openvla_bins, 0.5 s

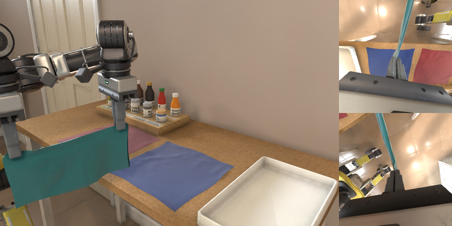R -304 73 532, 1 95 33, 60 25 -76, 2. L -122 26 664, 0 95 33, -60 -26 76, 2. Base. Camera 426, 0 -94 -33

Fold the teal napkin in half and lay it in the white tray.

128 128 128 128 128 128 1 128 128 128 128 128 128 0 218 129 129
